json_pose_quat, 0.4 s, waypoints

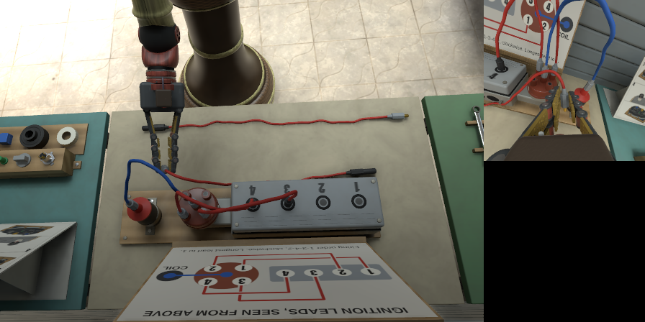R 746 -266 173, 81 -30 -50, -14 -93 33, 17. Camera 1055 -133 882, -34 4 -94, 31 95 -7
{"arm": {"position": [0.746, -0.266, 0.173], "rotation": [0.180, 0.865, 0.015, 0.467], "gripper": 0.017}}

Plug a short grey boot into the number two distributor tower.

{"arm": {"position": [0.771, -0.249, 0.187], "rotation": [0.142, 0.803, -0.059, 0.575], "gripper": 0.000}}
